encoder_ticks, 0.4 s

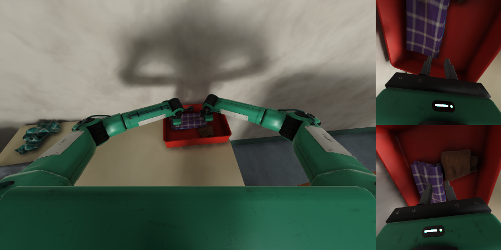R joints 62 27 -86 81 -125 68 143, 664 -116 132, 24 3 -97, -96 -12 -24, 32. L joints 57 21 -81 83 47 -78 -19, 636 71 129, 23 3 -97, -96 -12 -24, 32. Torso joints 836. Base. Head 0 54. Camera 130 0 816, 58 0 -82, 0 -100 0
2753,2351,1066,2972,622,2825,3670,32,2695,2290,1128,2991,2580,1165,1826,32,836,0,0,2048,2048,2668

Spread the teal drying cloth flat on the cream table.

2771,2368,1077,3017,655,2878,3675,32,2712,2298,1144,3025,2622,1113,1826,32,836,0,0,2048,2047,2668
